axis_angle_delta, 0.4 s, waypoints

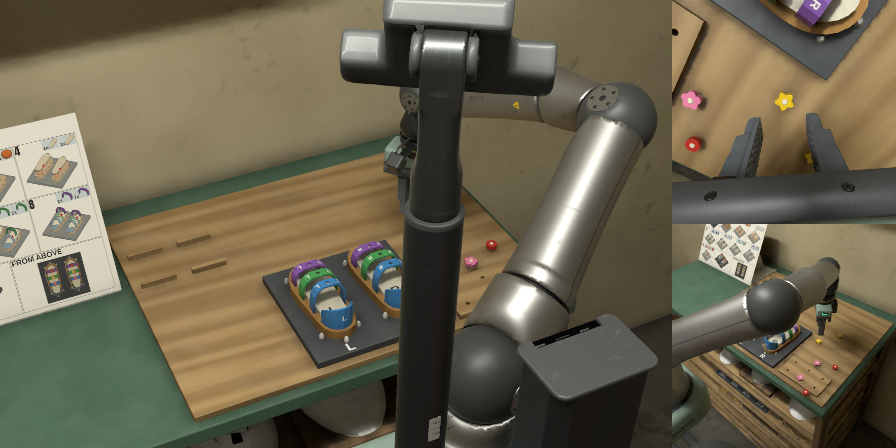R 542 -191 92, 0 0 -100, 78 62 0, 38. Base. Camera -688 532 1141, 72 -33 -61, -42 -91 -1

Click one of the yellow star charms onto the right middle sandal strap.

position: 0.0 0.1 -6.0; rotation: -0.56 -0.44 0.70 0.7
